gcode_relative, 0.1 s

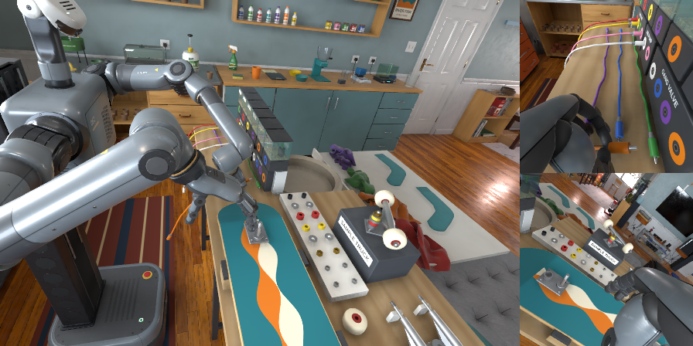R 444 -421 1175, 0 0 -100, 100 0 0, 96, tips 17 -13 122, 29 106 123, 6 107 125, -18 107 121. L 567 -40 964, 57 3 -82, 42 -87 26, 0, tips 16 -36 107, 24 -52 109, 6 -45 64, -14 -43 57. Base. Camera 393 -826 1570, 24 79 -56, 97 -21 12

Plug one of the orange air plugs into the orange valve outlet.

T2 G91 G1 X3.2 Y0.6 Z-2.5 A0.0 B0.0 C0.0 S0.5
